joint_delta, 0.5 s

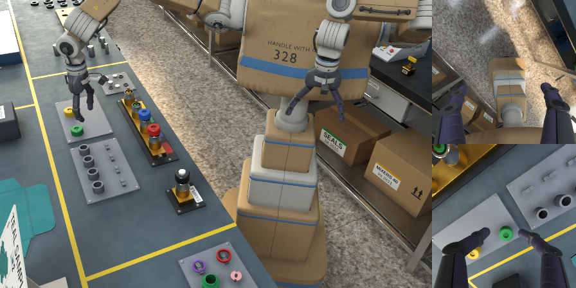R joints -23 120 -19 77 -49 36 93, 261 -674 88, -1 1 -100, 100 -1 -1, 50, tips 0 -33 146, 0 33 146. L joints 121 -2 -89 105 -81 29 -70, 282 31 193, 0 0 -100, 0 -100 0, 126, tips 0 75 146, 0 -74 147. Torso joints 501. Base. Camera 1257 -131 828, -77 -9 -63, -15 99 4

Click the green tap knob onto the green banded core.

R312479565346581568468501t500499500i500500500 L500501500501500500501500 B500500500
